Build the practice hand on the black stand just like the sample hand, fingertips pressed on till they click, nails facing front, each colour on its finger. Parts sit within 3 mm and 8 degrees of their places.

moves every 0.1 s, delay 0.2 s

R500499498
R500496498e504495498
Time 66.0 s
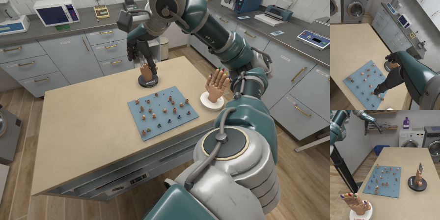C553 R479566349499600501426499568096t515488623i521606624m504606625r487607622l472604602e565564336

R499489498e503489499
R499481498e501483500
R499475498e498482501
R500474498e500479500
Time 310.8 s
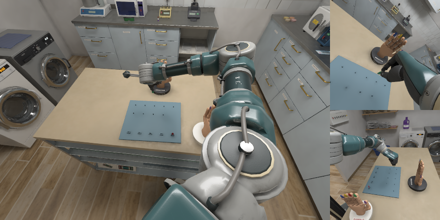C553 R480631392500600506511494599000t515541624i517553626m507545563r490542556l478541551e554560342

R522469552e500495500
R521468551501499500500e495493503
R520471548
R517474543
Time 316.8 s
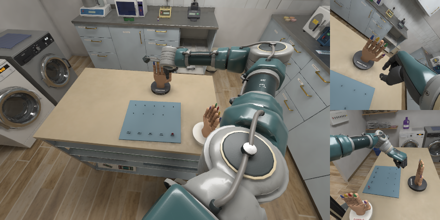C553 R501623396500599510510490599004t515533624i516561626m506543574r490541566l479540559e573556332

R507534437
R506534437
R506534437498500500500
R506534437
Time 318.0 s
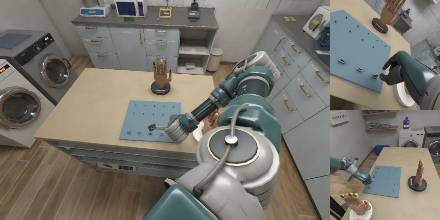C553 R508659337499600507510493599004t515533624i516561626m506543574r490541566l479540559e569565334

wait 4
R500500499
R500500500
hold
hold
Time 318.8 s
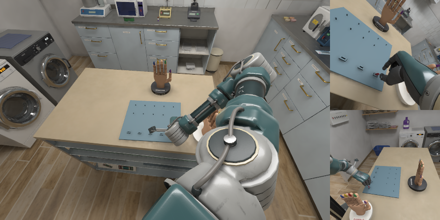C553 R508661337500600506510494599004t515533624i516561626m506543574r490541566l479540559e567566335

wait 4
R499503498500501500500
R499506498500502499500
R499511498
R500514498
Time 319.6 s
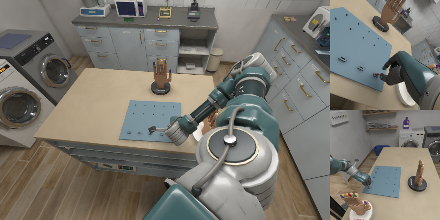C553 R508662337500600506510494599004t515533624i516561626m506543574r490541566l479540559e567566335

R501513498500501500500
R501508498
R500503498
hold
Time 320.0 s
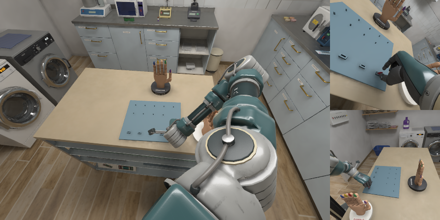C553 R508667337501600506512494599004t515533624i516561626m506543574r490541566l479540559e564570336

hold
R500500499t500502500i500497500
Rt499504500i500495500
R500500499i500494500
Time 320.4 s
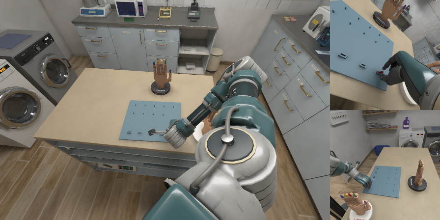C553 R508668337501600506512494599004t515533624i516561626m506543574r490541566l479540559e563570337

Rt500504500i501494500
Rt500504500i501494499
Rt500504500
Rt500501499
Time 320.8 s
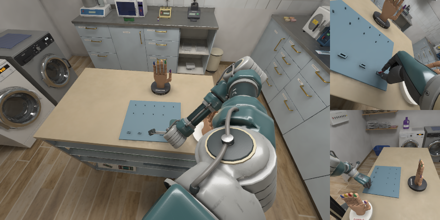C553 R508668337501600506512494599000t515537624i516554626m506543574r490541566l479540559e563570337

Rt501505498i501493498m500500499r500500498l500500499
Rt502510496i502489496m500500497r500500497l500500497
Rt501511496i502488495
Ri502489496m500500497r500500497l501501497
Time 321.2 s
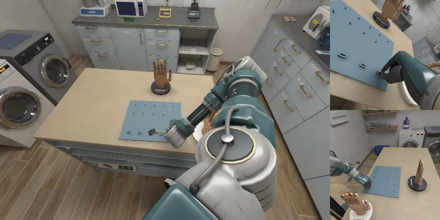C553 R508668337501600506512494599000t515538624i517552626m506543573r490541565l479540558e563570337

R500496498m500500497r500500497
R500490498m500500497l501501498
R499482504m500500497r500500497l500500498
R497475514
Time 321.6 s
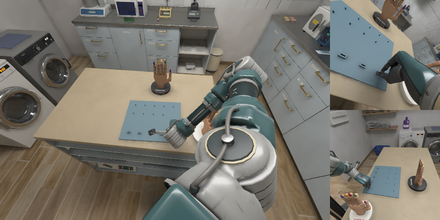C553 R508667337501600506512494599000t515539624i517552626m506544569r490541562l479540555e563570337

R495470529t502510497m500500497r500501497l500500498
R492467544500499500500
R491465555m500500497r500501498l500501498
R490465559500499501500
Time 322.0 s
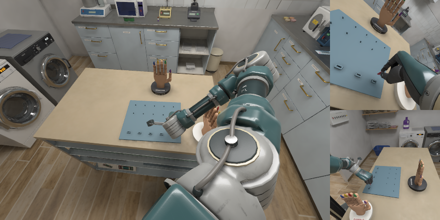C553 R506657345501600506512494599000t515539624i518552626m506544566r490541558l479541553e568565335

R490465560500499501500
R490465560m500501499r500501499
R489464560500499500500
R489464560500498500500
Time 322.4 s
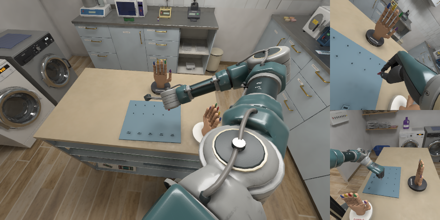C553 R502641373500600506510494599000t515539624i518552626m506544563r490542557l478542551e574558332

R490464560e488494509
R491465560e483494512
R490465560501499501500e479494513
R490465559501498500500
